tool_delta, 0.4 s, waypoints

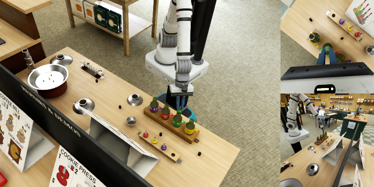R 225 908 791, 2 94 -33, -100 0 -7, 11. Camera 1086, 1 72 70, 100 -2 0

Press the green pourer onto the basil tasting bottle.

R496500511500500500489
